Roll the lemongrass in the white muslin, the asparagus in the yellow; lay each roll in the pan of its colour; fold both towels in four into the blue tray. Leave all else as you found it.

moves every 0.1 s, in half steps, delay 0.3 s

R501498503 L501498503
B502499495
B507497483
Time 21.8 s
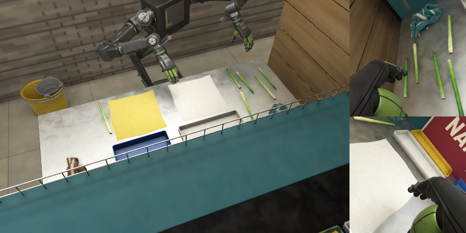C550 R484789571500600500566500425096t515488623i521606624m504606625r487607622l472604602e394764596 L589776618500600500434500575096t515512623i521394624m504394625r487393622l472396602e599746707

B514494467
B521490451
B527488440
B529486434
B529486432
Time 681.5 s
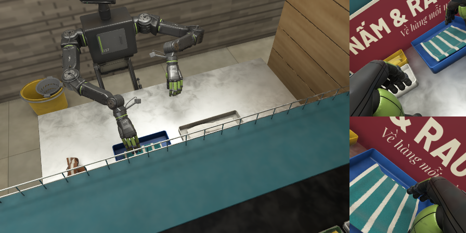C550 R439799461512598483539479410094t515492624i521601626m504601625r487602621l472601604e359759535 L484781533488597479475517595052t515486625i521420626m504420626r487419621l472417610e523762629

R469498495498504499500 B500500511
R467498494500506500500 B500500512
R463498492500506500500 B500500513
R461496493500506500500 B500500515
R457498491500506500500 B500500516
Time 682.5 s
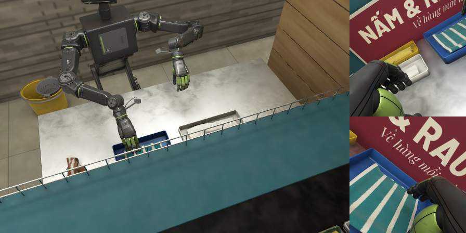C550 R439799461512598482538479410094t515492624i521601626m504601625r487602621l472601604e356758529 L493782542490597478466517592052t515486625i521420626m504420626r487419621l472417610e523762641

R446498490500508500500 B500500520
R445498489500508500500 B500500521
R446498487500508500500 B500500522
R443498488500508500500 B500500522
R441498487500510500500 B500500522
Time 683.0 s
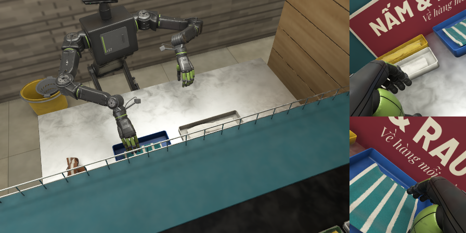C550 R439799461512598482538479410094t515492624i521601626m504601625r487602621l472601604e354758526 L500782550491597477459517590052t515486625i521420626m504420626r487419621l472417610e523762650

R439498486500510500500 B500500523
R441496487500508500500 B500500524
R438496488500510500500 B500500524
R437496487500510500500 B499500524
R437498487500510500500 B499500524
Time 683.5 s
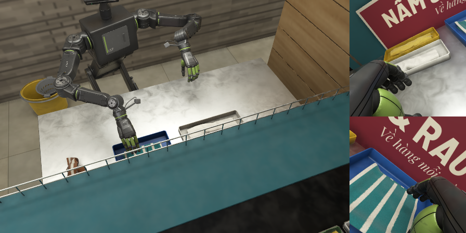C550 R439799461512598482539479410094t515492624i521601626m504601625r487602621l472601604e352758521 L508782560493597476451517585052t515486625i521420626m504420626r487419621l472417610e521762664

R437498487500510500500 B500500525
R436498485502510501500 B500500525
R436498485502510501500 B500501525
R437498487500510500500 B500501525
R435496486499510502500 B500500526
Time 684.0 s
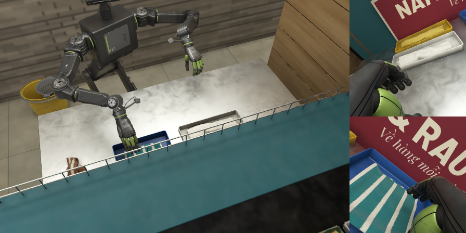C550 R438799461512598482538479410094t515492624i521601626m504601625r487602621l472601604e350758519 L514781571496597476444518581052t515486625i521420626m504420626r487419621l472417610e519762673

R437498487499510502500 B500499526
R435498486500510500500 B500500525
R435498486500510500500 B500500525
R437498487500510500500 B500500525
R438498488500510500500 B500500525
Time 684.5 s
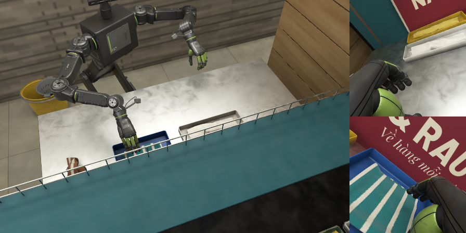C550 R439799461511598482539479410094t515492624i521601626m504601625r487602621l472601604e350758516 L521781583498597476437517575052t515486625i521420626m504420626r487419621l472417610e516762685

R438498486500510500500 B500500524
R439496486500510500500 B500500524
R439496486500510500500 B500500524
R441496487500508500500 B500500523
R443496488500508500500 B500500523
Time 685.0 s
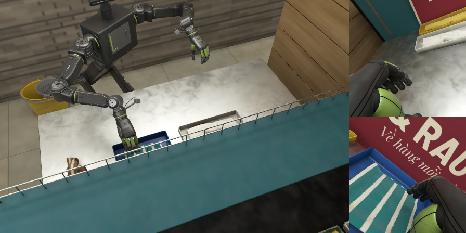C550 R438799461512598482538479410094t515492624i521601626m504601625r487602621l472601604e349758514 L525781595500597476430517569052t515486625i521420626m504420626r487419621l472417610e511762697

R443498488500510500500 B500500523
R445498489500510500500 B500500522
R446498490500508500500 B500500521
R448498491500508500500 B500500520
R449496489500508500500 B500500520
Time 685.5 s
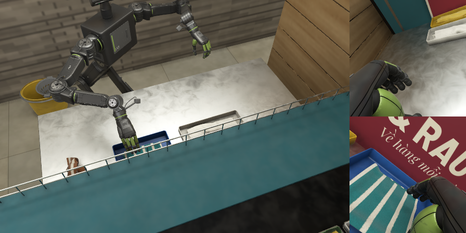C550 R439799461512598482538479410094t515492624i521601626m504601625r487602621l472601604e349757513 L529781608502597476424517562052t515486625i521420626m504420626r487419621l472417610e504762709

R451496490499508502500 B500500519
R453496491499508502500 B500500519
R455498492500508500500 B500500518
R457498491500506500500 B500500517
R459498492500506500500 B500501516
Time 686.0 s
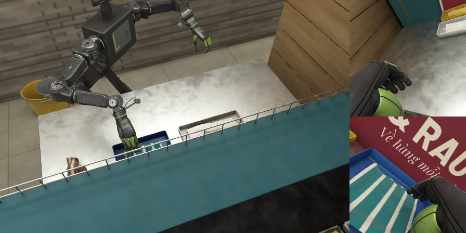C550 R438799461511598482538479410094t515492624i521601626m504601625r487602621l472601604e349756513 L531781617504597476420517557052t515486625i521420626m504420626r487419621l472417610e500762715

R463496494500506500500 B500501515
R464496495500506500500 B500500514
R467496494500504500500 B500499513
R468498492500504500500 B500500512
R471498494500504500500 B500500511
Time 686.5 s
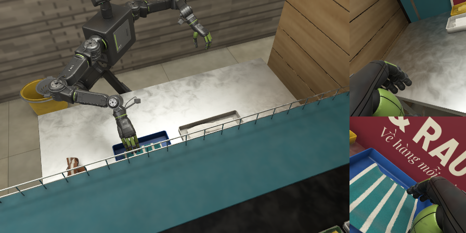C550 R439799461512598482538479410094t515492624i521601626m504601625r487602621l472601604e349755513 L533781627506597476416517551052t515486625i521420626m504420626r487419621l472417610e494762723

R475496496500504500500 B500500511
R477496497500504500500 B500500510
R479496498500504500500 B500500508
R482496500 B500500507
R485498499500502500500 B500500506
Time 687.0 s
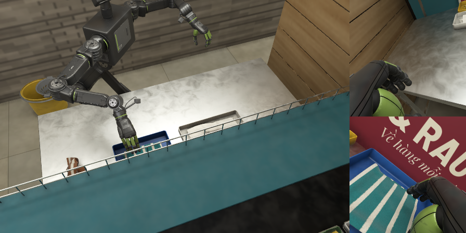C550 R439799461512598482539479410094t515492624i521601626m504601625r487602621l472601604e349754513 L533781632507597477414517548052t515486625i521420626m504420626r487419621l472417610e492762727

R488498498500502500500 B500500505
R489496499500502500500 B500500503
R493496501 B500500502
R495496502
hold
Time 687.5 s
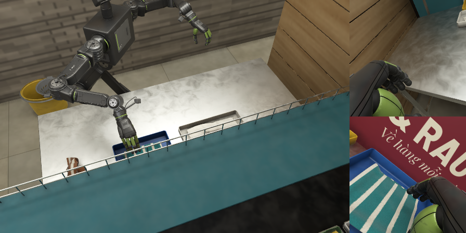C550 R439799461512598483539479410094t515492624i521601626m504601625r487602621l472601604e349753513 L533781635507597477413517546052t515486625i521420626m504420626r487419621l472417610e489762729

hold
hold
R511500492505502503500
R527504478513504505500
R547510461521506507500
R559514447528510508500
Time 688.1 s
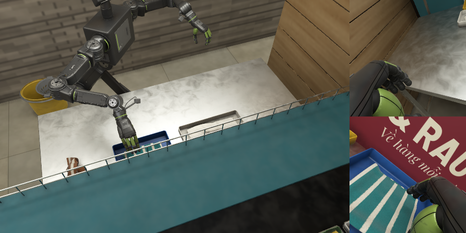C550 R439799461511598483539480410094t515492624i521601626m504601625r487602621l472601604e349753513 L533781635507597477413517546052t515486625i521420626m504420626r487419621l472417610e489762729

R564514446528510508500
R561512448528510508500
R553518455524508506500
R543526461518506505500
R528534472512504504500
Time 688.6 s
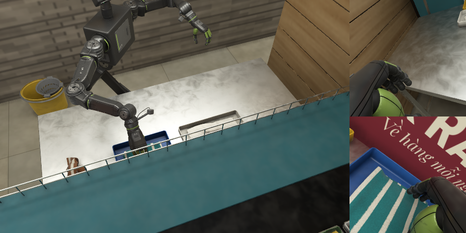C550 R453803449505600505533504406094t515492624i521601626m504601625r487602621l472601604e371756507 L533782635507597477413517546052t515486625i521420626m504420626r487419621l472417610e489762729

R514540482
R503536490500502500500
R500526496
R498512499
R499504502
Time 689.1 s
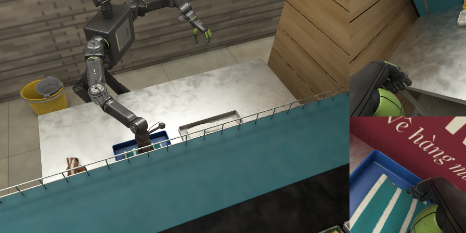C550 R461813441502598519529518406094t515492624i521601626m504601625r487602621l472601604e398760509 L533782635507597477413517546052t515486625i521420626m504420626r487419621l472417610e489762730

hold
hold
hold
hold
hold
R502494505
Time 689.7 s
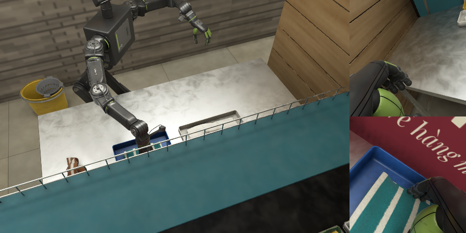C550 R461815441502598518528517406094t515492624i521601626m504601625r487602621l472601604e399761509 L533781635507597477413517546052t515486625i521420626m504420626r487419621l472417610e489762730

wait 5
R498498504
hold
R498498504
hold
R499498502
R499500502
hold
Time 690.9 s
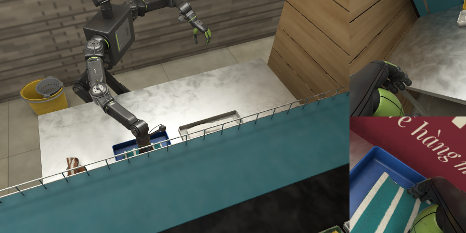C550 R462815441502598518528517406094t515492624i521601626m504601625r487602621l472601604e399761509 L533781635507597477413517546052t515486625i521420626m504420626r487419621l472417610e489762730

hold
R498496504
R497496505
R496496507
R497498510
R496498512
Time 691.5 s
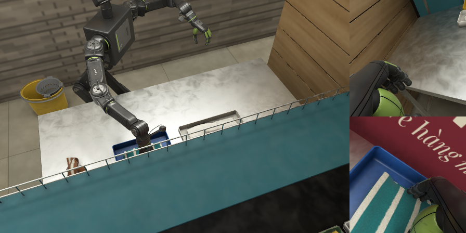C550 R462816441502598518528517406094t515492624i521601626m504601625r487602621l472601604e399761510 L533781635507597477413517546052t515486625i521420626m504420626r487419621l472417610e489762730

R495498513
R494498515
R494500515
R494498511
R496498507
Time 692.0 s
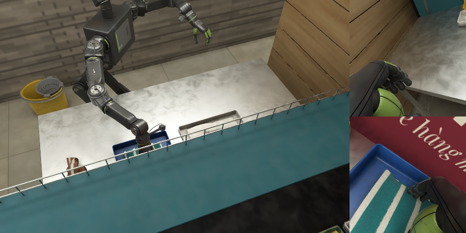C550 R461816443502598518528517406094t515492624i521601626m504601625r487602621l472601604e395761509 L533781635507597477413517546052t515486625i521420626m504420626r487419621l472417610e489762730

R500498504
hold
Rm500499500
hold
R499492502
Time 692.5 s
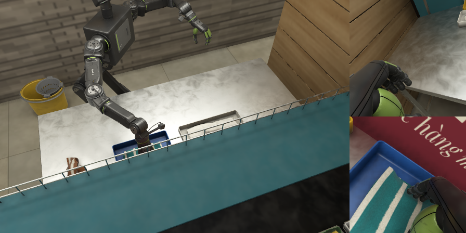C550 R460816445502598518528517406094t515492624i521601626m504602625r487602621l472601604e393761508 L533781635507597477413517546052t515486625i521420626m504420626r487419621l472417610e489762730

R504480500
R516470499502500501500
R546476502
R565486505
R557496507
R538498504
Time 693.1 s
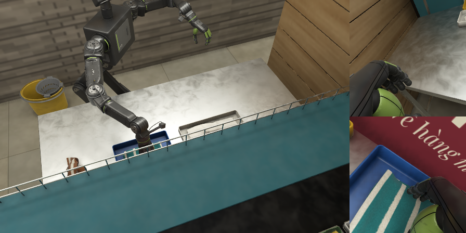C550 R462813444502598519528518406094t515492624i521601626m504601625r487602621l472601604e396760509 L533781635507597477413517546052t515486625i521420626m504420626r487419621l472417610e489762730

R529500501498500499500
R528500503
R517506507e564496538
R505512507e526504516
R497510505e498508499
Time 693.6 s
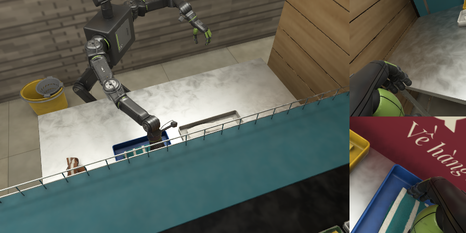C550 R475812445501598519528518406094t515492624i521601626m504601625r487602621l472601604e416759516 L533782635507597477413517546052t515486625i521420626m504420626r487419621l472417610e489762730

hold
hold
hold
hold
hold
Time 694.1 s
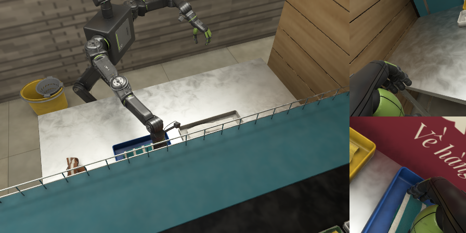C550 R478815445501598519528518406094t515492624i521601626m504601625r487602621l472601604e423759519 L533781635507597477413517546052t515486625i521420626m504420626r487419621l472417610e489762730

R496498503
R496500503
hold
R497498505
R497498505
R497500505
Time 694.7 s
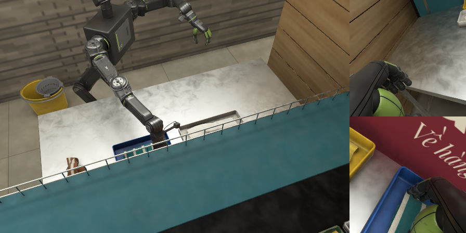C550 R478815445502598519528518406094t515492624i521601626m504601625r487602621l472601604e422759519 L533781635507597477413517546052t515486625i521420626m504420626r487419621l472417610e489762730

hold
hold
R496498503
R498500504
R497500505
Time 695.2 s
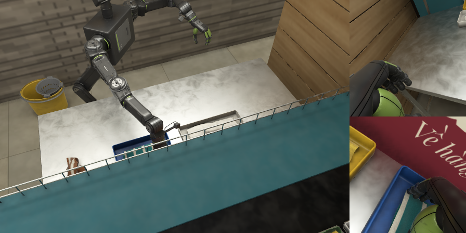C550 R478815445502598519528518406094t515492624i521601626m504601625r487602621l472601604e421760519 L533781635507597477413517546052t515486625i521420626m504420626r487419621l472417610e489762730

hold
hold
R498500504
hold
R497498505m500501500
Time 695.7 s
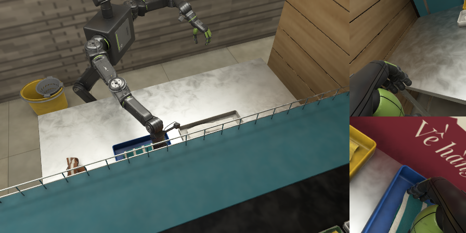C550 R478816445502598519528518406094t515492624i521601626m504601625r487602621l472601604e420760518 L533781635507597477413517546052t515486625i521420626m504420626r487419621l472417610e489762730

hold
hold
hold
R497498505
R495498509
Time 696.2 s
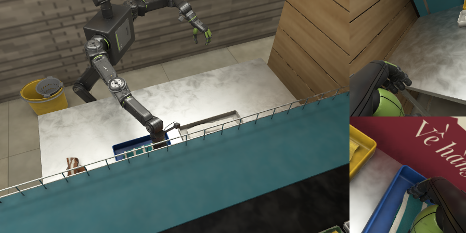C550 R478816446502598519528517406094t515492624i521601626m504601625r487602621l472601604e420760518 L533781635507597477413517546052t515486625i521420626m504420626r487419621l472417610e489762730

R493498514
R490498520
R491496522
R491496522
R493496519m499499501
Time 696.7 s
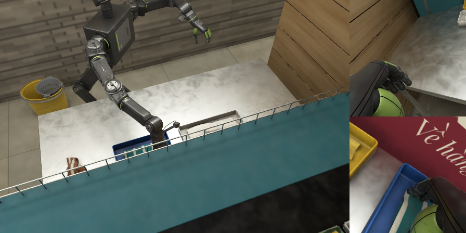C550 R477816448502598518528517406095t515492624i521601626m504602625r487602621l472601604e412761514 L533781635507597477413517546052t515486625i521420626m504420626r487419621l472417610e489762730

R495496513
R497496510
Rm500499500
hold
Rm500499500
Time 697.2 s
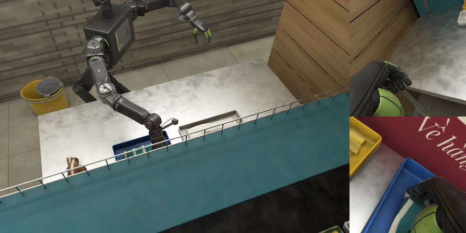C550 R476816451502598519528517406094t515492624i521601626m503602626r487602621l472601604e406762512 L533781635507597477413517546052t515486625i521420626m504420626r487419621l472417610e489762730

hold
R500498500m501499500
R502498496
R503498490
R506500485
R507500481m500501499
R505500482
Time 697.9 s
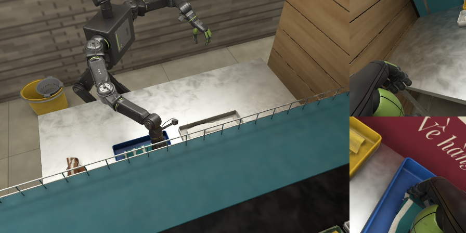C550 R476816451502598519528518406094t515492624i521601626m504600626r487602621l472601604e407762512 L533781635507597477413517546052t515486625i521420626m504420626r487419621l472417610e489762730

R503500486
R502502492
Rm499502500
R496500503m499503501
hold
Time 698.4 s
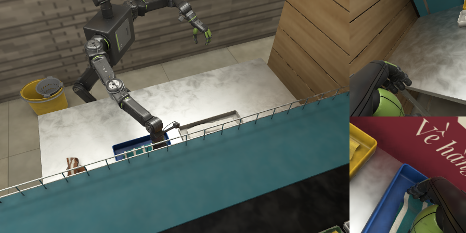C550 R478816446502598519528518406093t515492624i521601626m504600625r487602621l472601604e419761517 L533781635507597477413517546052t515486625i521420626m504420626r487419621l472417610e489762730

Rm500504501
R496498503500500500500
R495488504
R492474507
R478472507498500499500m500500499
R466480509494498499500m500498500
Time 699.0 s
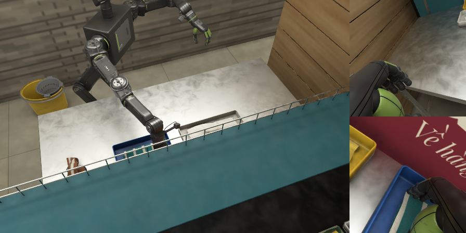C550 R478816445502598518529517406094t515492624i521601626m504601626r487602621l472601604e422760519 L533781636507597477413517546052t515486625i521420626m504420626r487419621l472417610e489762730

R458490512493498501500
R458494512493498501500
R453494512490498502500
R436496514484496501500
R422500516482496500500
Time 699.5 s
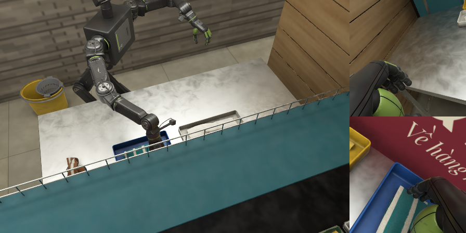C550 R472812446501599514529513405094t515492624i521601626m504602625r487602621l472601604e404760511 L533781635507597477413517546052t515486625i521420626m504420626r487419621l472417610e489762730

R428512517485496499500
R453522516491498500500
R478522511
R495516509
R500508504
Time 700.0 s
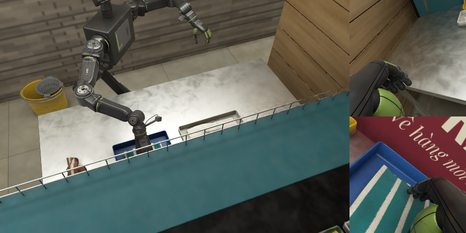C550 R454814449501600500532500405094t515492624i521601626m504601626r487602621l472601604e376760507 L533781635507597477413518546052t515486625i521420626m504420626r487419621l472417610e489762730

hold
hold
R498496504
hold
hold
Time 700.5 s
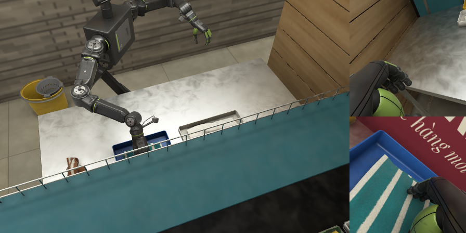C550 R453817450500600500532499405094t515492624i521601626m504601626r487602621l472601604e375760507 L533782635507597477413517546052t515486625i521420626m504420626r487419621l472417610e489762730

R499500502
hold
R499500502
Rt500502501i500502500r500496500l500497501
R500500504t500507502i500499500m500499500
